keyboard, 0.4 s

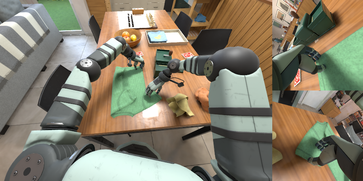R 107 503 322, 0 100 -1, -92 0 -40, 44, tips 12 11 105, 18 67 105, 3 68 105, -10 67 103. L 21 503 555, -2 100 5, -92 0 -39, 28, tips 13 -19 104, 17 -60 105, 4 -59 105, -10 -60 102. Base. Head 10 55. Camera 1271, 0 82 57, 100 0 0

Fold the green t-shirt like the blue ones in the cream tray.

R> f5 L> f5
